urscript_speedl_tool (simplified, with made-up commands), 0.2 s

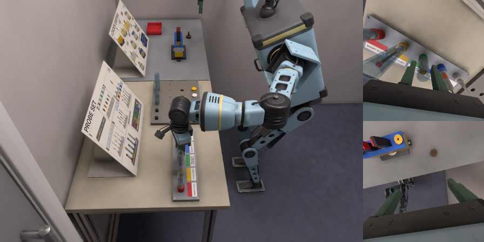R 109 717 1680, 0 100 0, -2 0 100, 110. L -7 865 714, 0 100 0, -32 0 95, 35. Base. Camera 935, 0 70 71, 100 0 0

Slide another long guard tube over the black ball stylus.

right: speedl(in_tool([0.000, 0.000, 0.000, 0.00, 0.00, 0.00]), a=5)
right: rq_move(0)
left: speedl(in_tool([-0.001, 0.000, -0.128, 0.00, 0.00, 0.00]), a=5)
left: rq_move(173)
set_base([0.000, 0.000, 0.00])
